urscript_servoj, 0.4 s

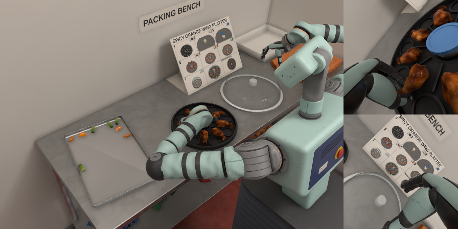R joints 53 115 -25 130 -108 74 -153, 423 -332 241, 0 0 -100, 100 0 0, 81, tips 13 -10 103, 18 89 104, 3 90 105. L joints 63 54 -61 123 66 -99 106, 489 128 26, 2 1 -100, -100 8 -1, 14, tips 13 -26 104, 18 -53 105, 4 -52 105. Torso joints 207. Base. Camera -245 819 1024, 58 -48 -66, -64 -76 -1
servoj([0.9289, 2.0042, -0.4403, 2.2693, -1.8769, 1.2897, -2.6667]) # right
rq_move(0) # right
set_thumb([0.013, -0.010, 0.103]) # right
set_index([0.018, 0.089, 0.104]) # right
set_middle([0.003, 0.090, 0.105]) # right
servoj([1.1082, 0.9494, -1.0573, 2.1466, 1.1545, -1.7324, 1.8468]) # left
rq_move(210) # left
set_thumb([0.013, -0.026, 0.104]) # left
set_index([0.018, -0.053, 0.105]) # left
set_middle([0.004, -0.052, 0.105]) # left
set_torso([0.207])
set_base([0.000, 0.000, 0.0000])

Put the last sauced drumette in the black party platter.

servoj([1.0951, 0.9442, -1.0620, 2.1402, 1.1307, -1.7173, 1.8381]) # left
rq_move(203) # left
set_thumb([0.013, -0.024, 0.104]) # left
set_index([0.018, -0.055, 0.105]) # left
set_middle([0.004, -0.054, 0.105]) # left
set_base([0.000, 0.000, 0.0002])
